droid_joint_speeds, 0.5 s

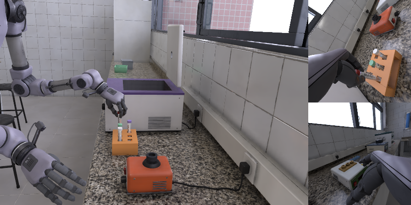R joints -14 8 113 154 34 -94, 502 -228 990, 73 27 -63, 54 -80 28, 96, tips 15 -12 123, 26 105 124, 5 106 125, -16 106 122, -40 102 103. L joints -9 13 113 9 -56 -19, 467 341 972, 24 25 -94, -93 34 -14, 9, tips 15 -34 124, 21 -58 126, 5 -59 125, -12 -42 57, -27 -39 52. Torso joints 609. Base. Camera 770 -778 1391, -11 95 -29, 99 13 4

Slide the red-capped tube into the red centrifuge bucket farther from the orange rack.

[0.00, 0.00, 0.00, 0.00, 0.00, 0.00, 0.00, 0.000, 0.000, 0.000, 0.000, 0.000, 0.000, 0.000, 0.000, 0.000, 0.000, 0.000, 0.000, 0.000, 0.000, 0.000, 0.23, 0.31, 0.50, 0.13, -0.71, 0.37, 1.00, 0.000, 0.000, 0.000, 0.000, 0.000, 0.000, 0.000, 0.000, 0.000, 0.000, 0.000, 0.000, 0.000, 0.000, 0.000, 0.000, 0.000, 0.000, 0.000]
